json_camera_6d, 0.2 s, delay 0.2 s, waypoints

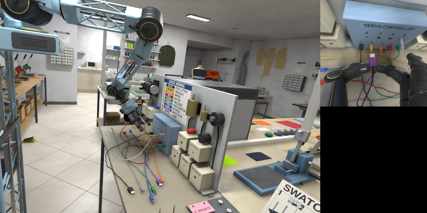R -130 106 1204, 52 79 33, 34 16 -93, 12, tips 0 -20 158, 30 98 175, 0 15 161, -30 95 176. Base. Camera 565, 11 -96 -24
{"arm": {"position": [-0.130, 0.106, 1.204], "rotation": [0.783, -0.593, 0.190, 0.343, 0.156, -0.926], "gripper": 0.012, "thumb": [0.000, -0.020, 0.158], "index": [0.030, 0.098, 0.175], "middle": [0.000, 0.015, 0.161], "ring": [-0.030, 0.095, 0.176]}, "base": [0.000, 0.000, 0.000]}

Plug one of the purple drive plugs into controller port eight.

{"arm": {"position": [-0.068, 0.140, 1.166], "rotation": [0.772, -0.600, 0.209, 0.367, 0.153, -0.917], "gripper": 0.000, "thumb": [0.000, -0.001, 0.147], "index": [0.030, 0.098, 0.175], "middle": [0.000, -0.013, 0.141], "ring": [-0.030, 0.095, 0.176]}, "base": [0.000, 0.000, 0.000]}
